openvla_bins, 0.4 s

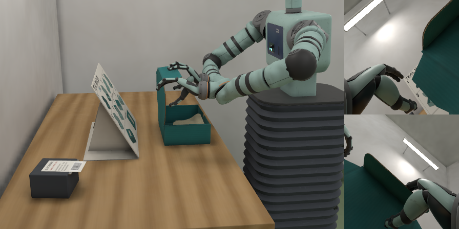R 4 -147 1719, -94 31 -16, -24 -90 -35, 68, tips 13 -2 104, 18 78 106, 3 80 105. L -22 -64 1474, -82 54 20, 57 79 24, 60, tips 13 -3 104, 17 -75 106, 3 -76 105. Base. Camera 600, 0 -95 -30

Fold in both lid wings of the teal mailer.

130 145 135 130 130 120 171 128 128 128 128 129 128 128 128 128 129 128 128 128 128 128 190 128 128 128 128 128 128 128 128 128 128 128 128
